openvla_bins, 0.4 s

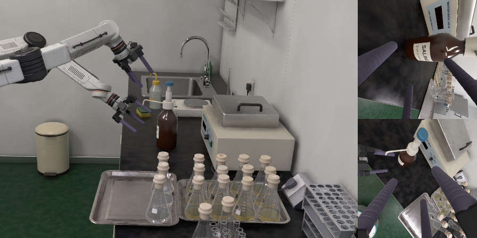R -158 -172 1925, 51 70 50, 77 -63 11, 87. L -172 14 2154, 80 59 -3, 53 -74 -40, 116. Camera 1643, 5 -94 -33

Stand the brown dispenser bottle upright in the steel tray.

128 128 128 128 128 128 191 171 140 120 127 131 130 255
